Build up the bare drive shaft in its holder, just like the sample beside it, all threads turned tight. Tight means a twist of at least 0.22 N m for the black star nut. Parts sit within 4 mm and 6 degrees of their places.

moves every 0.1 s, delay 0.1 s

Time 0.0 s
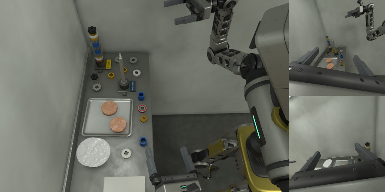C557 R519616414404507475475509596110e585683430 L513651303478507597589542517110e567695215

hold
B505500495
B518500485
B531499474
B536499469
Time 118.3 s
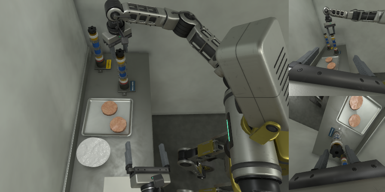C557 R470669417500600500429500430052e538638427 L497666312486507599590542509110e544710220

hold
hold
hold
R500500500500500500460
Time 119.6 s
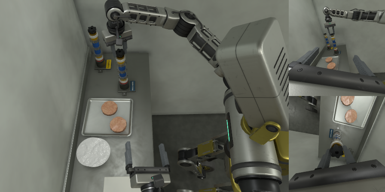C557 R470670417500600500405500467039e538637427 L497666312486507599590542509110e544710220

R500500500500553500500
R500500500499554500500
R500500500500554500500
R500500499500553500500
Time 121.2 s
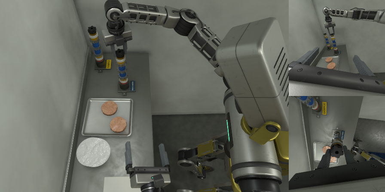C557 R470670417500600500594500535039e539635427 L497666312486507599590542509110e544710220

R500500500500553500500
R500500500500554500500e503495500
R500500500500554500500
R500500500500553500500
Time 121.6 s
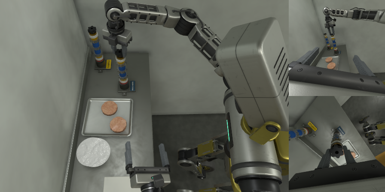C557 R470670417500600500585500447039e539634427 L497666312486507599590542509110e544710220

R500500500500541500500
R500500500500520500500
hold
hold
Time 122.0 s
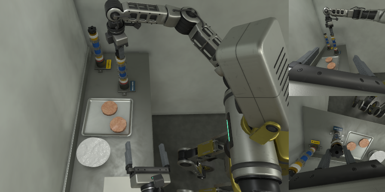C557 R470670417500600500543500410039e539634427 L497666312486507599590542509110e544710220

R500500500500500500513
hold
hold
hold
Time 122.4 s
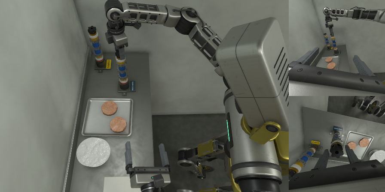C557 R470670417500600500543500409052e539634427 L497666312486507599590542509110e544710220

R500500500500496500500
R500500500500478500500
R500500500500458500500
R500500500500449500500
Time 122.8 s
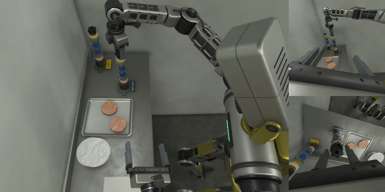C557 R470670417500600500555500416052e539634427 L497666312486507599590542509110e544710220

R500500500500447500500
R500500500500446500500
R500500500500446500500
R500500500500447500500
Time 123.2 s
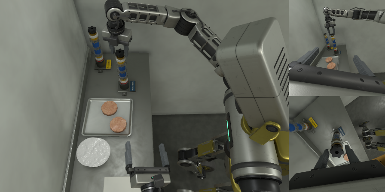C557 R470670417500600500598500480052e539635427 L497666312486507599590542509110e544710220

R500500500500447500500
R500500500500446501500
R500500500500446501500
R500500500500447500500e499498499
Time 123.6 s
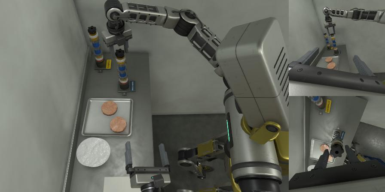C557 R470670417500600500588500548052e538636427 L497666312486507599590542509110e544710220

R500500500500447500500
R499500499500447500500
R500501500500447500500
R500500500500446500500
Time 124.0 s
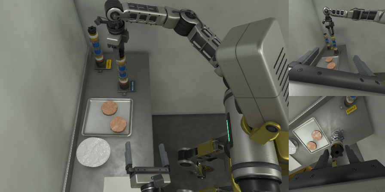C557 R470670417500600500516500599052e538636427 L497666312486507599590542509110e544710220

R500500500500446500500
R500500500500447500500
R500500500500447500500
R500500500500447500500
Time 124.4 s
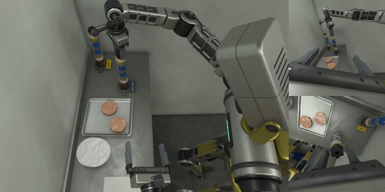C557 R470670417500600500448500586052e538637427 L497666312486507599590542509110e544710220

R500500500500446500500
R500500500500446500500e500498500
R500500500500447500500
R500500500499447500500
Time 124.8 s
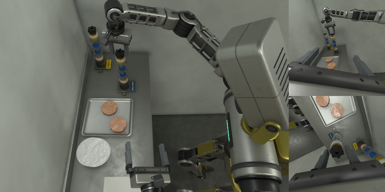C557 R470670417500600500401500512052e538637427 L497666312486507599590542509110e544710220

R500500500500447500500
R500500500500446500500
R500500500500450500500
R500500500500469500500
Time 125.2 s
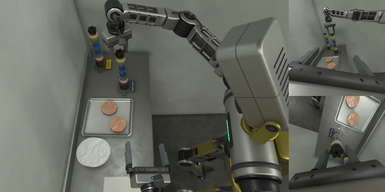C557 R470670417500600500423500437052e538638427 L497666312486507599590542509110e544710220

R500500500500489500500
hold
hold
R500500500500500500460
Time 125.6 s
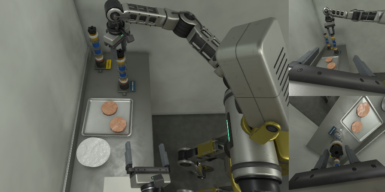C557 R470670417500600500443500418052e538638427 L497666312486507599590542509110e544710220

R500500500500500500460
R500500500500500500461
hold
R500500500500504500500
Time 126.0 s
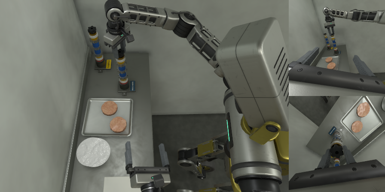C557 R470670417500600500443500418039e538638427 L497666312486507599590542509110e544710220

R500500500500523500500
R500500500500543500500
R500500500500551500500
R500500500500553500500e501496500
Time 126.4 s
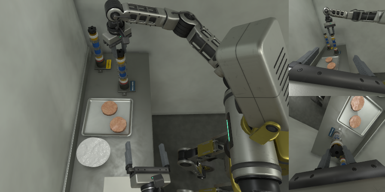C557 R470670417500600500425500433039e538638427 L497666312486507599590542509110e544710220

R500500500500554500500
R500500500500554500500
R500500500500553500500
R500500500500553500500
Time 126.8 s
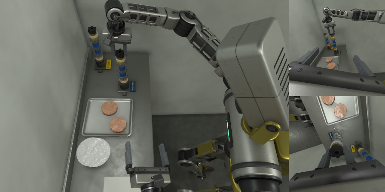C557 R470670417500600500400500507039e538637427 L497666312486507599590542509110e544710220

R500500500500554500500
R500500500500554500500
R500500500500553500500
R500500500500553500500e500495499
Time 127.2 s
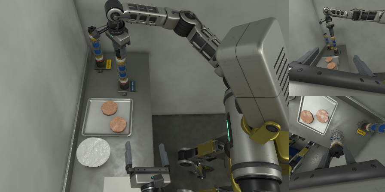C557 R470670417500600500436500577039e538637427 L497666312486507599590542509110e544710220

R500500500500554500500
R500500500500554500500
R500500500499553500500
R500500500499553500500
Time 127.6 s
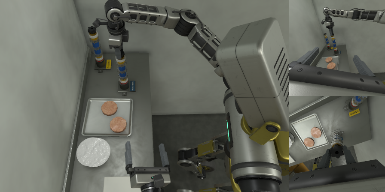C557 R470670417500600500521500598039e539636427 L497666312486507599590542509110e544710220

R500500499500554500500
R500500499500554500500
R500500500499553500500
R500500500499553500500
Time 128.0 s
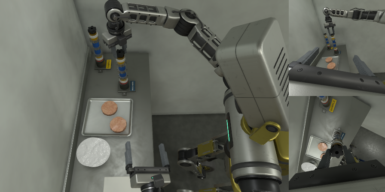C557 R470670417500600501585500553039e539636427 L497666312486507599590542509110e544710220

R500500499500554500500
R500500499500554500500e502496500
R500500500500554500500
R500500500500553500500
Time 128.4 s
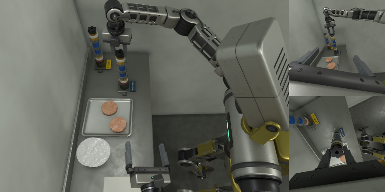C557 R470670417500600500597500475039e539635427 L497666312486507599590542509110e544710220

R500500500500553500500
R500500500500550500500
R500500500500532500500
hold
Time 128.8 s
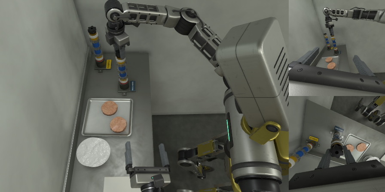C557 R470670417500600500551500414039e539634427 L497666312486507599590542509110e544710220

hold
hold
R500500500500500500513
hold
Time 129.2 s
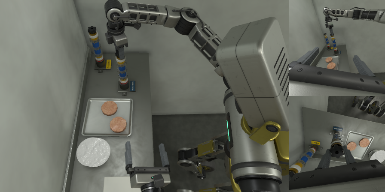C557 R470670417500600500542500409039e539634427 L497666312486507599590542509110e544710220

hold
hold
R500500500500489500500
R500500500500468500500
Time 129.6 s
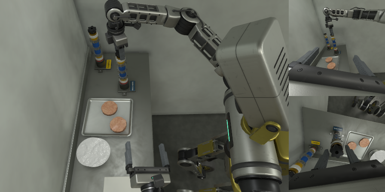C557 R470670417500600500544500410052e539634427 L497666312486507599590542509110e544710220

R500500500500454500500
R500500500500450500500
R500500500500450500500
R500500500500450500500
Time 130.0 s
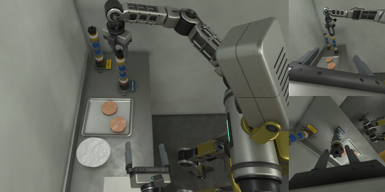C557 R470670417500600500590500457052e539635427 L497666312486507599590542509110e544710220

R500500500500450500500e501498500
R500500500500449500500
R500499500500449500500
R500500500500450500500
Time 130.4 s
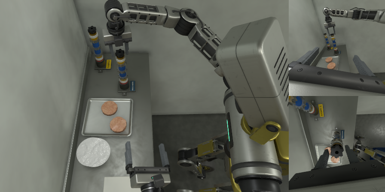C557 R470670417500600500595500531052e539635427 L497666312486507599590542509110e544709220

R500500500500450500500
R500500500500449500500
R500500500500449500500
R500500500499450500500
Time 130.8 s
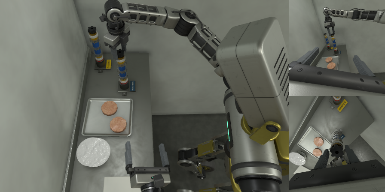C557 R470670417500600500555500583052e538636427 L497666312486507599590542509110e544709220

R500500500499450500500
R500500500500449501500
R500500500500449501500
R500500500500450500500
